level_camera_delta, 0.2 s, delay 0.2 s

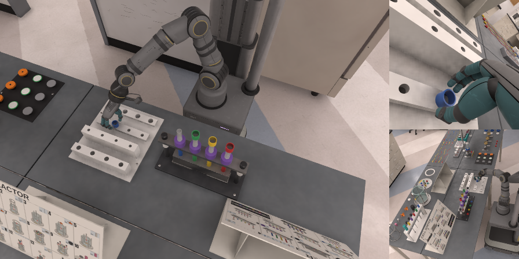R -304 951 580, 0 100 0, -72 0 -69, 36, tips 13 15 105, 20 63 106, 5 64 105. Base. Camera 990, 2 86 50, 100 -2 0

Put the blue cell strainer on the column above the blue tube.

R500504500500500500484t500508500i500491500m501492500 B500500500
